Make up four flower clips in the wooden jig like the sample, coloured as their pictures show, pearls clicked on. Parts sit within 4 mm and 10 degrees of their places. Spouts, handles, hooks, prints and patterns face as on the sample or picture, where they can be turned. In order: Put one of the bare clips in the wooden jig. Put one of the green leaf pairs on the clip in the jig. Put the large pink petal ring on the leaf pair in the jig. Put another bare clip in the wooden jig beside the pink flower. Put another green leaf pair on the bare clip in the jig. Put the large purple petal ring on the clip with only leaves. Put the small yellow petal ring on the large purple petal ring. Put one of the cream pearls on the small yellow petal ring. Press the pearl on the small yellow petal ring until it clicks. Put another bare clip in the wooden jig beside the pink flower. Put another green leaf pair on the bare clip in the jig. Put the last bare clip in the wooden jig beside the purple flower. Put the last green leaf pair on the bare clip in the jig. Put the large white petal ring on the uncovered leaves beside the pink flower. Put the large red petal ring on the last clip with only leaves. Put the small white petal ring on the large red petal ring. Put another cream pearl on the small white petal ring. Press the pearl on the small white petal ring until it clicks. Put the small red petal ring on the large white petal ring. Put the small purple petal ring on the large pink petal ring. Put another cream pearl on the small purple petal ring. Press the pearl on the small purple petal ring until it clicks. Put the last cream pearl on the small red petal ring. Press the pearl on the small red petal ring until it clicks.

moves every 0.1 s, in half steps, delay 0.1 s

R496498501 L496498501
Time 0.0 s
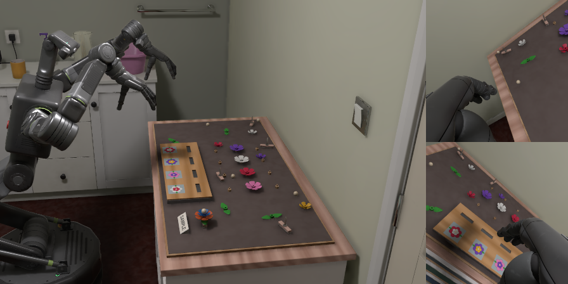C526 R435666651500600500598500521096t515488623i521606624m504606625r487607622l472604602e384663587 L447668742500600500402500478096t515512623i521394624m504394625r487393622l472396602e386656797

Rm500498500
Ri498500500m500481499r500489501l500498501
R499496502i496500500m500456485r500458494l502476507 L499498502
Ri495500500m502446462r502437467l506446496
Rm502461457r503451448l507440467
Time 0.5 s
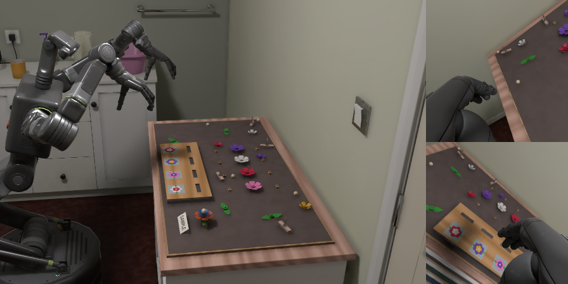C526 R435666651500600500598500521085t515488623i518605624m504570616r487574619l473587608e384663587 L447668742500600500402500479096t515512623i521394624m504394625r487393622l472396602e386656797

Ri498500500m502484471l505464455
Rl501491466
Rm500499494l500501485
Ri500499500m500500495r500501495
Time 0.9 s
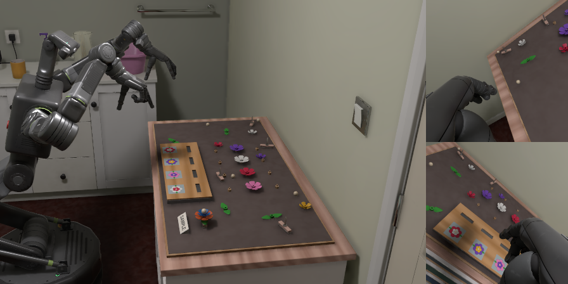C526 R435666651500600500598500521072t515488623i515605624m506543579r490539571l479538563e384663587 L448669742500600500402500478096t515512623i521394624m504394625r487393622l472396602e386656797

R501502498t500506501i500494501
R508508492t500511501i500489501
R519520483t500512501i500486498
R529528476500502500500t500511499i500486492
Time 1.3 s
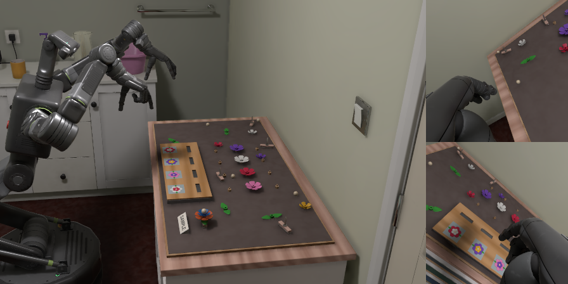C526 R437668650500600500598500521058t515496624i515595625m506544574r490540566l479539560e384664587 L447669742500600500402500478096t515512623i521394624m504394625r487393622l472396602e386656797

R534532471500504500500t500511493i500487484
R534532471500504498500t500513485i501489486
R527528477500504498500t500510485i501490492
R519520483t500508489i501490497
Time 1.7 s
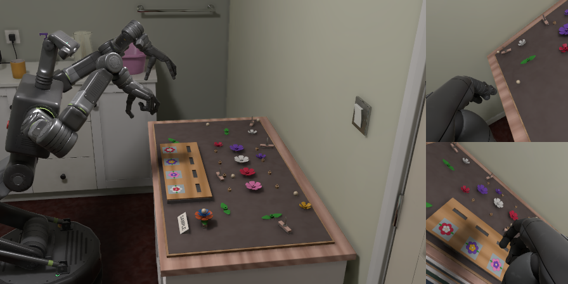C526 R444674645500600500598500519032t516513614i516577609m506544574r490540566l479539560e383669584 L448669742500600500402500478096t515512623i521394624m504394625r487393622l472396602e386657797

R510510491t501511495i500494499
Rt501508498i500495500
R498498500t501503499i500497500
hold
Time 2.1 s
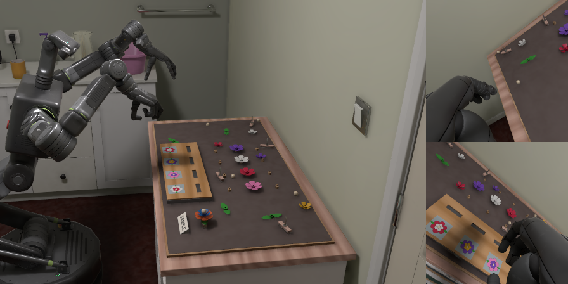C526 R446677643500600500598500518017t516524606i517568608m506543574r490540566l479539560e383670584 L448668742500600500402500478096t515512623i521394624m504394625r487393622l472396602e386656797

Rt500500501
Rt500503500i500499500
Rt500503500
R497496503t500506498i501493498m500500499r500500499l500501498
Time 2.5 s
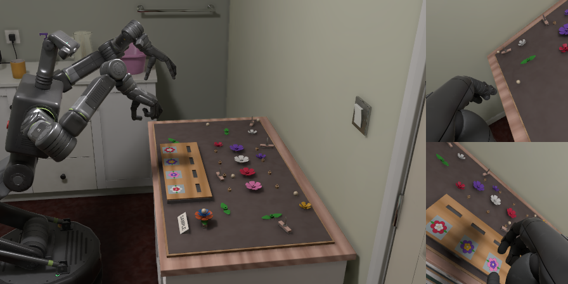C526 R446677643500600500598500518015t517525606i517567608m506543574r490540566l479539560e383670584 L448669742500600500402500478096t515512623i521394624m504394625r487393622l472396602e386656797

R495494503t500501500i500499500m500500501r500501500l500501499
Rt501500501m500500501r500501500
Rr500500501
Ri500501500
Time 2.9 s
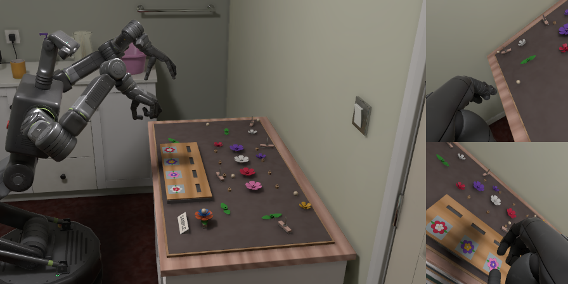C526 R445676643500600500598500518013t518527607i517566608m506543575r490541566l478540559e383670584 L448669742500600500402500478096t515512623i521394624m504394625r487393622l472396602e386656797

Ri500501500
R499496502 L496496501
R496486501e505496503 L494484501500500498500e493486498
R492468502e510490506 L492466500e487466497
R490448500500500498500e512478507 L490448500e478444493
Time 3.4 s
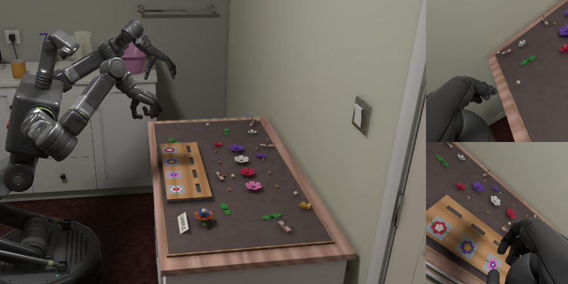C526 R445674643500600500598500518013t518527607i517567608m506543575r490540567l478540559e384669584 L447666742500600500402500478096t515512623i521394624m504394625r487393622l472396602e384654797

R492436500e511466510 L490436500500500498500e473432490
R496444501e509466510 L494444501e477440489
R500458502500500500500e509472510 L500458502e485454489
R503462503e504470507 L502464501e487456491
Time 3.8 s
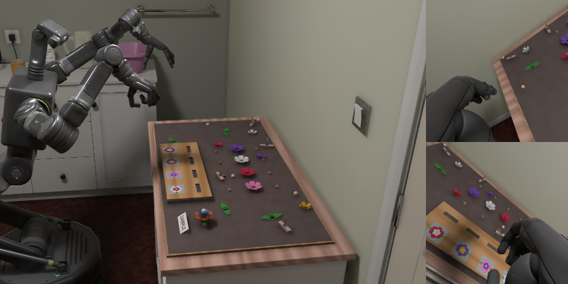C526 R444663643501600500598499519013t518527607i517567608m506543575r490540567l478540559e385663586 L446655742501600500402501478096t515512623i521394624m504394625r487393622l472396602e380641795

R500456502e499464506 L500458502e484448492
R498452500e500460508 L499452502e483444490
R499454502e502462510 L499456502500500500500e485446489
R501466504499500502500e500466508 L503468503e487452491
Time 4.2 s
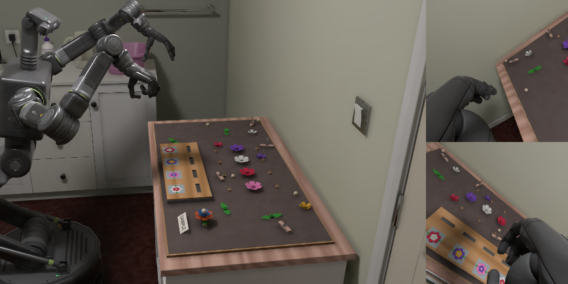C526 R445654643501600500598499519013t518527607i517567608m506543575r490540567l478540559e385655588 L446646742501600500402501478096t515512623i521394624m504394625r487393622l472396602e376631793

R503482503e502482508 L505486503500500502500e492468494
R503496503e505500505 L503498503
L500502502
hold
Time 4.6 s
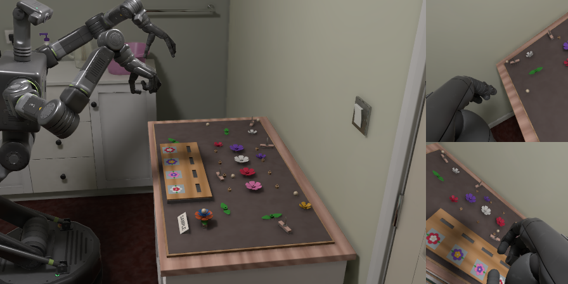C526 R446653643500600500598501519013t518527607i517567608m506543575r490540567l478540559e386654589 L448646742499600500402500478096t515512623i521394624m504394625r487393622l472396602e375628792

hold
R494494501
hold
B500497501
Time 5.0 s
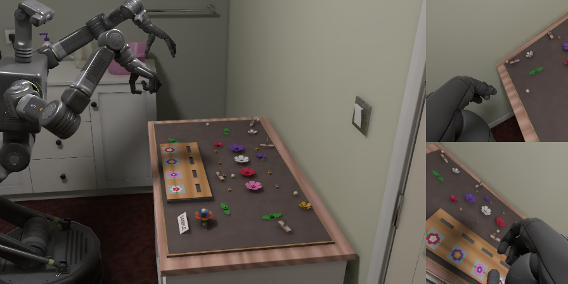C526 R445653643500600500598500519013t518527607i517567608m506543575r490540567l478540559e386653589 L447645742500600500402500478096t515512623i521394624m504394625r487393622l472396602e375627792

L499498502 B501492503
B501485505
B502479507
B502473508
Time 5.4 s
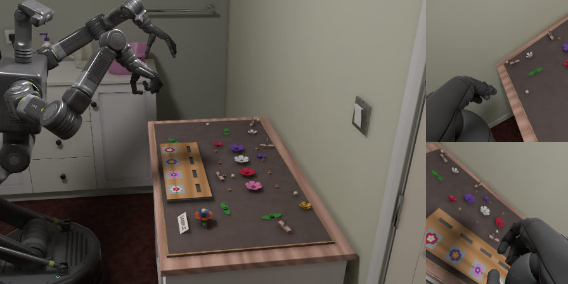C526 R448653640500600500598500520013t518527607i517567608m506543575r490540567l478540559e389654585 L449645740500600500403500477096t515512623i521394624m504394625r487393622l472396602e376627788

B503468510
B503462512
B504457515
B505453516
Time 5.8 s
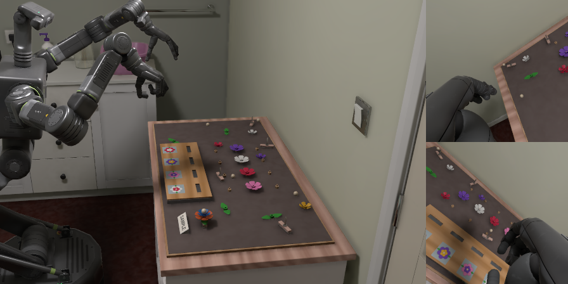C526 R454653630500600500597500523013t518527607i517567608m506543575r490540567l478540559e398653573 L452645729500600500403500474096t515512623i521394624m504394625r487393622l472396602e377627776

B505448517
B505444518
B505441519
B506438520
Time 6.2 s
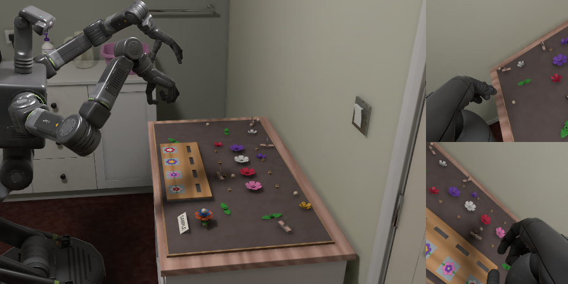C526 R465653616500600500596500528013t518527607i517567608m506543575r490540567l478540559e412653556 L458645715500600500405500469096t515512623i521394624m504394625r487393622l472396602e381627757

B506437520
B507435521
B507434522
B507433522
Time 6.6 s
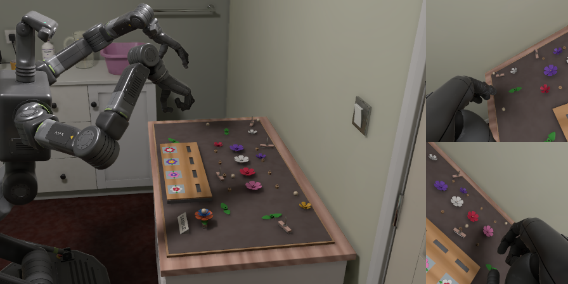C526 R479653600500600500594500534013t518527607i517567608m506543575r490540567l478540559e429653537 L465645698500600500407500463096t515512623i521394624m504394625r487393622l472396602e386627736

B506432522
B506433522
B506435522
B507436521
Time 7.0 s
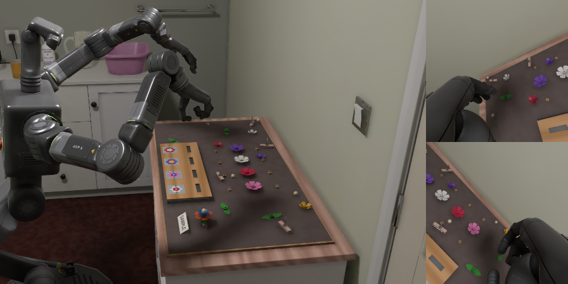C526 R494653584500600500592500540013t518527607i517567608m506543575r490540567l478540559e449653518 L474645681500600500410500457096t515512623i521394624m504394625r487393622l472396602e393627714

B506439520
B506441519
B505446518
B505449517
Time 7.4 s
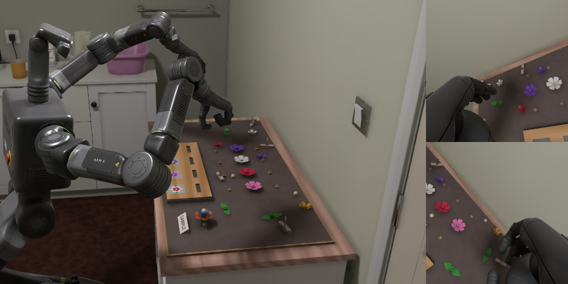C526 R509653571500600500589500545013t518527607i517567608m506543575r490540567l478540559e467653503 L483645667500600500412500452096t515512623i521394624m504394625r487393622l472396602e400627696

B504452516
B504457514
B504462512
B503468510
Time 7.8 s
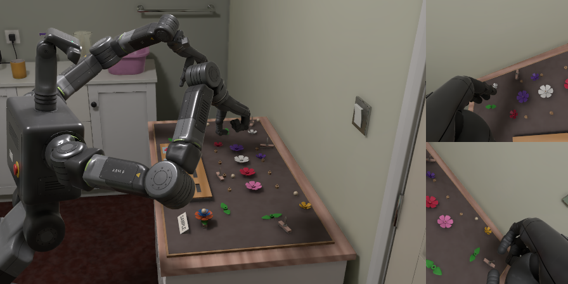C526 R520653562500600500587500549013t518527607i517567608m506543575r490540567l478540559e481653492 L490645657500600500414500448096t515512623i521394624m504394625r487393622l472396602e406627682

B502473509
B501479507
B501485505
B501492502
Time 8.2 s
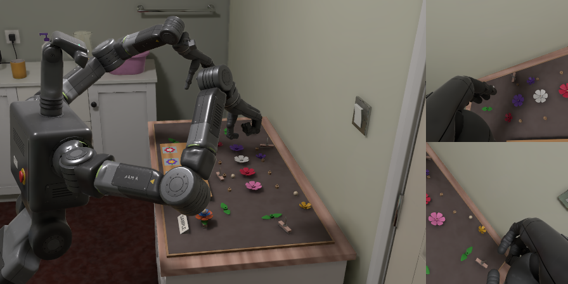C526 R526653558500600500586500551013t518527607i517567608m506543575r490540567l478540559e488653487 L494645652500600500415500447096t515512623i521394624m504394625r487393622l472396602e409627675

hold
hold
hold
hold
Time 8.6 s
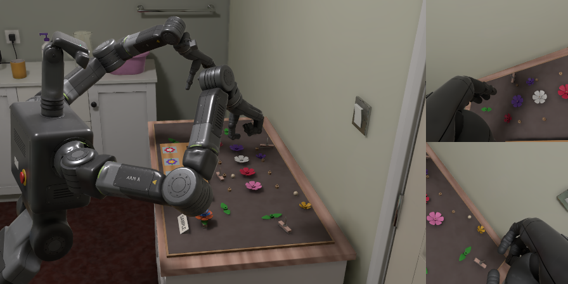C526 R526653558500600500586500551013t518527607i517567608m506543575r490540567l478540559e489653487 L494645652500600500415500447096t515512623i521394624m504394625r487393622l472396602e409627675

hold
hold
hold
hold
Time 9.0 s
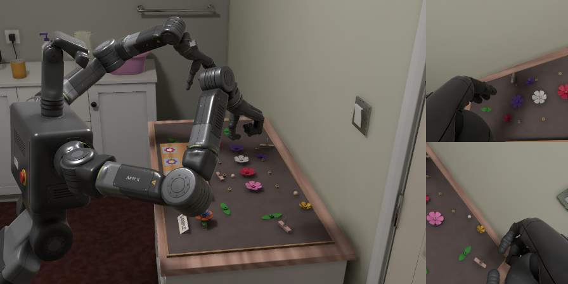C526 R526653557500600500586500551013t518527607i517567608m506543575r490540567l478540559e488653486 L494645651500600500415500447096t515512623i521394624m504394625r487393622l472396602e409627674

R504510501 L483500508
R514524499 L470504513
R526546496 L450510524
R536560495500502500500 L434514535
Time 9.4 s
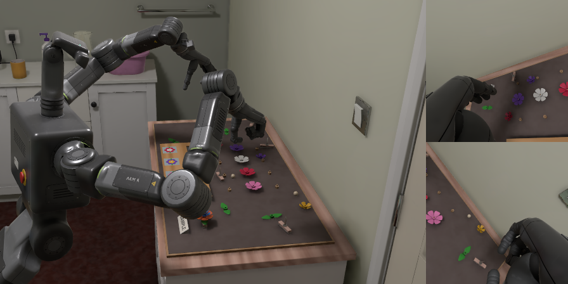C526 R529658557500600500586500551013t518527607i517567608m506543575r490540567l478540559e488656485 L490646654500600501415500447096t515512623i521394624m504394625r487393622l472396602e406628678

R548578493 L418518545
R556592493500504500500 L405520550
R558598492500504498500 L400522553
R558598492500504498500 L398522554
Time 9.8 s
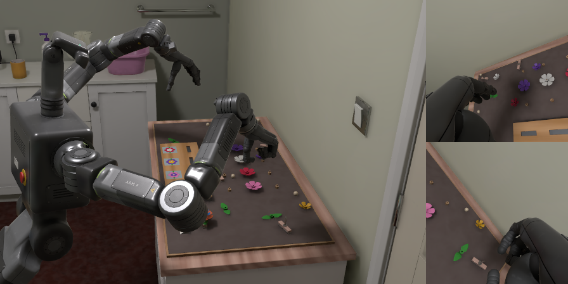C526 R540675556499600500587501549013t518527607i517567608m506543575r490540567l478540559e486662482 L472650663501600501415501447096t515512623i521394624m504394625r487393622l472396602e390633690

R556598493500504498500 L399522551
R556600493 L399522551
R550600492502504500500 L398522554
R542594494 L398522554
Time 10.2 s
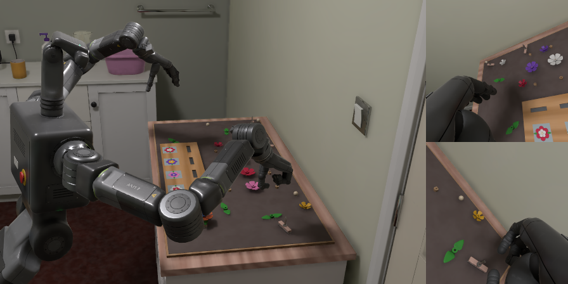C526 R551696554499600500588501547013t518527607i517567608m506543575r490540567l478540559e486668481 L453655674500600500415501447096t515512623i521394624m504394625r487393622l472396602e371640699

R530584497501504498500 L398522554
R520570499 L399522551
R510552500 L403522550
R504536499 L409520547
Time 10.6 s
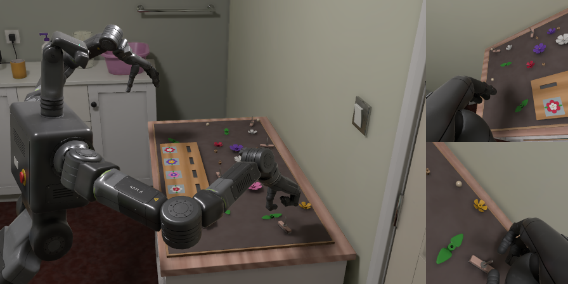C526 R557711554500600500589500545013t518527607i517567608m506543575r490540567l478540559e485672481 L433660684500600500415501447096t515512623i521394624m504394625r487393622l472396602e349648701

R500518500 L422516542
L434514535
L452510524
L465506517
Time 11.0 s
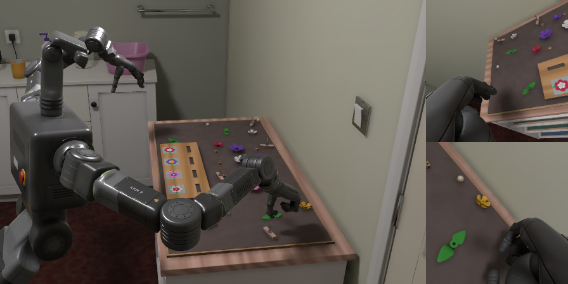C526 R557713554500600500589500545013t518527607i517567608m506543575r490540567l478540559e485673481 L420663691500600500415500447096t515512623i521394624m504394625r487393622l472396602e334654699

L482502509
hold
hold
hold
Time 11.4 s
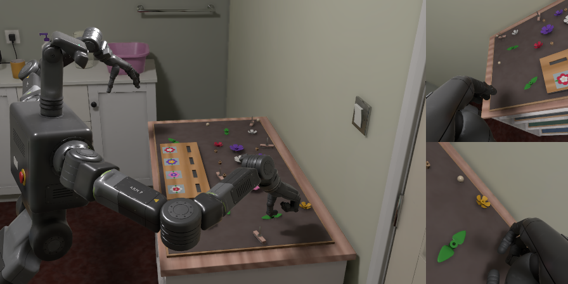C526 R557713554500600500589500545013t518527607i517567608m506543575r490540567l478540559e485673481 L417664692500600500415500447096t515512623i521394624m504394625r487393622l472396602e331655698

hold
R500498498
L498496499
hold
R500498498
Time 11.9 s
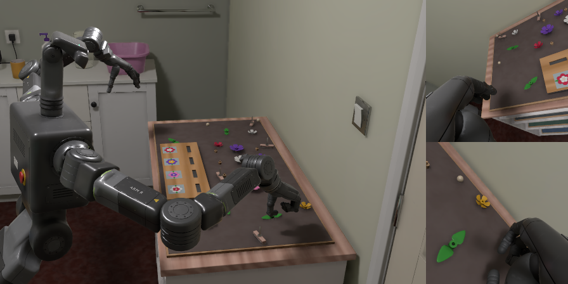C526 R557713553500600500589500545013t518527607i517567608m506543575r490540567l478540559e485673481 L417663692500600500415500447096t515512623i521394624m504394625r487393622l472396602e331655698

hold
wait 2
R498486499
R495472497
R486454491500502500500
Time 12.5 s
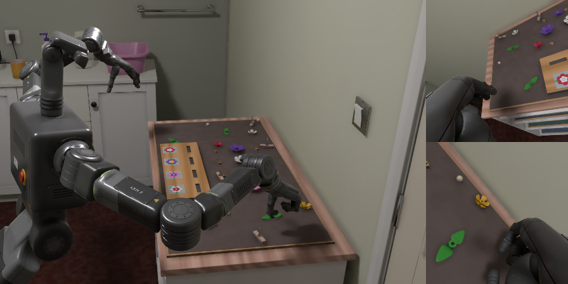C526 R557711553501600500589499545013t518527607i517567608m506543575r490540567l478540559e485672481 L417663692500600500415500447096t515512623i521394624m504394625r487393622l472396602e331655698

R471448482
R449456467500502500500
R429472455500504500500
R422498449499504502500
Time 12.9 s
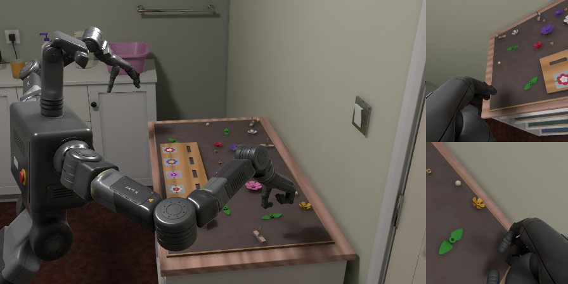C526 R548703548501600500590499544013t518527607i517567608m506543575r490540567l478540559e480668474 L417663692500600500415500447096t515512623i521394624m504394625r487393622l472396602e331655698

R427516454499504502500
R449534467
R469542481500502502500
R486540491
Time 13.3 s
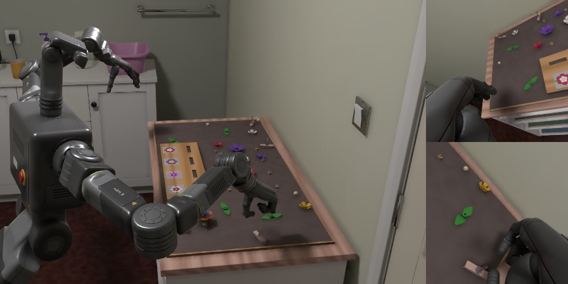C526 R537709540500600500591500542013t518527607i517567608m506543575r490540567l478540559e471666465 L417663692500600500415500447096t515512623i521394624m504394625r487393622l472396602e331655698

R493532496
R498516500
R498506500
hold
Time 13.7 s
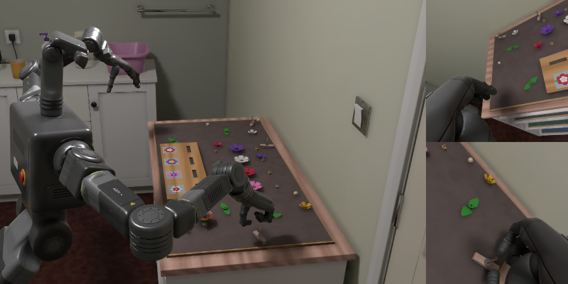C526 R536713540499600500591501542013t518527607i517567608m506543575r490540567l478540559e471666464 L417663692500600500415500447096t515512623i521394624m504394625r487393622l472396602e331655698

hold
hold
R500498500
R502498500
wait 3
R506518501
R516538500500498498500
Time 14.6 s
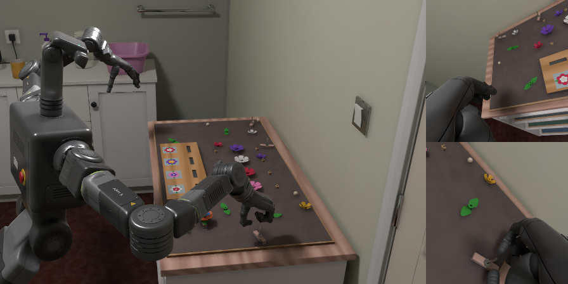C526 R537714540499600500591501542013t518527607i517567608m506543575r490540567l478540559e471666464 L417663692500600500415500447096t515512623i521394624m504394625r487393622l472396602e331655698

R520548499500496498500
R520540499501494498500
R514530499
R506522501
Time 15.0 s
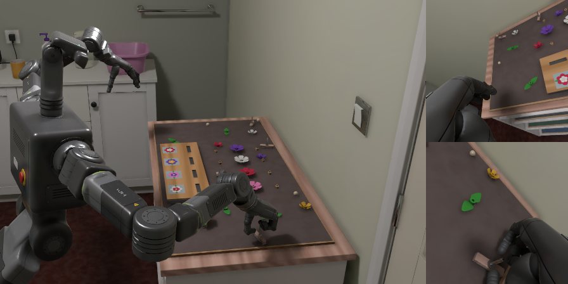C526 R541722540500600500590500544013t518527607i517567608m506543575r490540567l478540559e472668466 L417663692500600500415500447096t515512623i521394624m504394625r487393622l472396602e331655698

R502512501500500500500
hold
R498498500
hold
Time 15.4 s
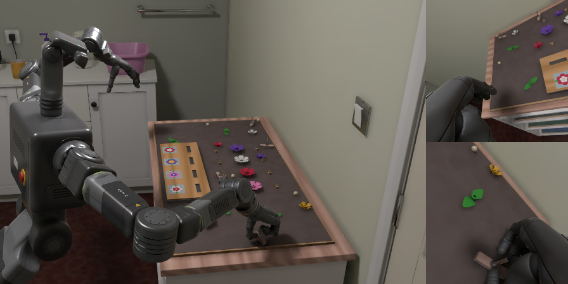C526 R541725540500600500590500544013t518527607i517567608m506543575r490540567l478540559e472669466 L417663692500600500415500447096t515512623i521394624m504394625r487393622l472396602e331655698

hold
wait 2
R500502498
R500506498
R500510498
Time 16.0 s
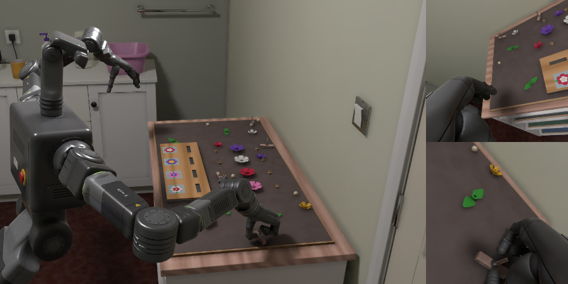C526 R541725540500600500590500544013t518527607i517567608m506543575r490540567l478540559e472669466 L417663692500600500415500447096t515512623i521394624m504394625r487393622l472396602e331655698

R500508500
R498508500
R498506500
R498506500
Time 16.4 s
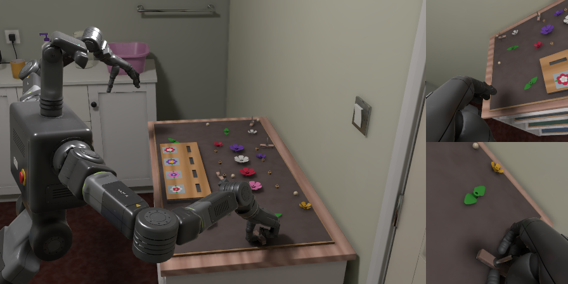C526 R541727540500600500590500544013t518527607i517567608m506543575r490540567l478540559e472669466 L417663692500600500415500447096t515512623i521394624m504394625r487393622l472396602e331655698

R500506500
R500506500
R500498500
hold
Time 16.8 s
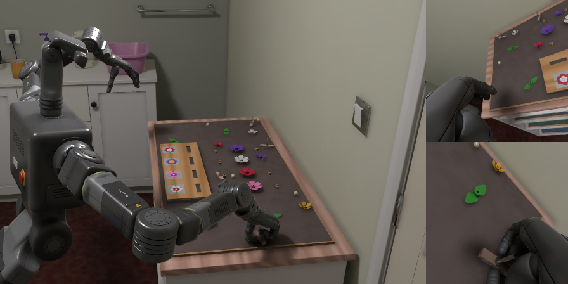C526 R541728540500600500590500544013t518527607i517567607m506543575r490540567l478540559e472669466 L417663692500600500415500447096t515512623i521394624m504394625r487393622l472396602e331655698

R500498500
hold
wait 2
R500492500
R498488500500498502500
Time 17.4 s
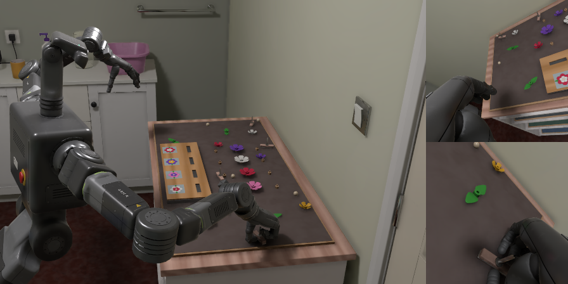C526 R541728540500600500590500544013t518527607i517567608m506543575r490540567l478540559e472669466 L417663692500600500415500447096t515512623i521394624m504394625r487393622l472396602e331655698

R498488500
hold
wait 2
Rt500505499i501495500
hold
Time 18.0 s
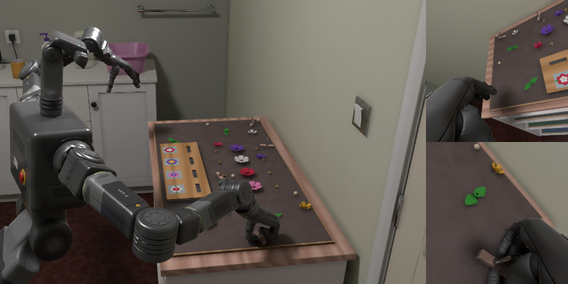C526 R541726540499600500589500545013t518527607i518566608m506543575r490540567l478540559e472669466 L417663692500600500415500447096t515512623i521394624m504394625r487393622l472396602e331655698

Ri500495500
Rt500502500i500495500
Ri500495500
Rt500502500i501495500
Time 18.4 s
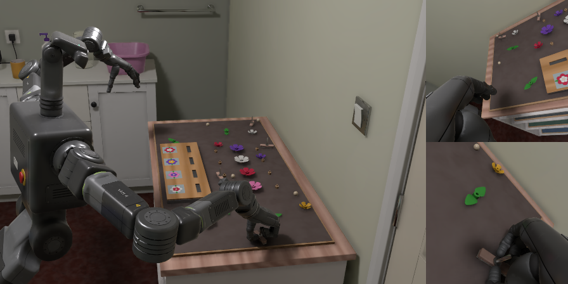C526 R541726540499600500589500545004t518532606i518560608m506543575r490540567l478540559e472669466 L417663692500600500415500447096t515512623i521394624m504394625r487393622l472396602e331655698

Rt500503500
Rt500501499i500499499m500500499r500500499
Rt500503498i500497497m500500497r500500497l501500498
Rt501505497i501494496
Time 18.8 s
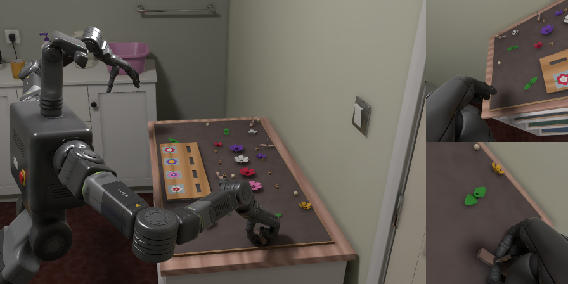C526 R541726540499600500589500545003t518533606i518558608m506543573r490540565l479540559e472669466 L417663692500600500415500447096t515512623i521394624m504394625r487393622l472396602e331655698

Ri501495497m500500497r500500497l501500497
Rt500505498i501493497m500500497r500500497
Rm500500497r500500497l500500498
Rm500500497r500500497l500500498
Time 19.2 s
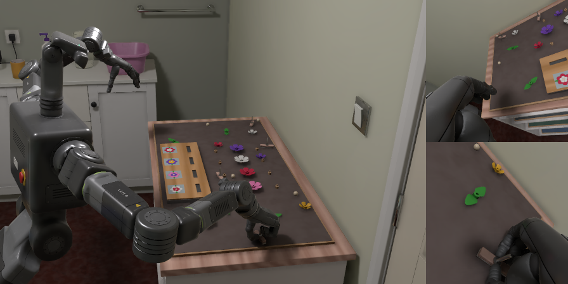C526 R541726540499600500589500545002t518534606i518558608m506543569r490540562l479540555e472669466 L417663692500600500415500447096t515512623i521394624m504394625r487393622l472396602e331655698

hold
R500496500m500500497r500500497l500501498
R500486500
R500470500m500500497r500501498l500501498
R499448502498502500500
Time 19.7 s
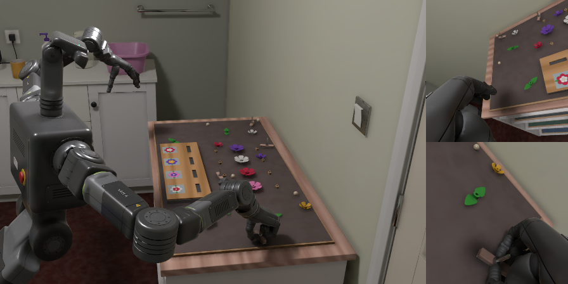C526 R541725540499600500589500545002t518534606i518558608m506543566r491540558l479541553e472668466 L417663692500600500415500447096t515512623i521394624m504394625r487393622l472396602e331655698

R495430505497504503500
R485416524495506503500m500501499r499501499l500501499
R474414545493508506500
R460432572493508506500
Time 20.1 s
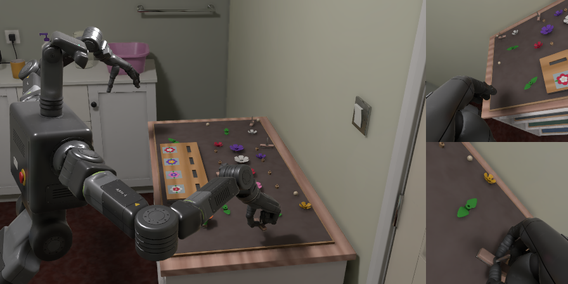C526 R539711543498600498591503542002t518534606i518558608m506544564r490541557l478542551e475668469 L417663692500600500415500447096t515512623i521394624m504394625r487393622l472396602e331655698

R448454591493508506500m500501499r500502499
R442478601493508506500
R441490603493508506500
R441498603491508506500e558510595
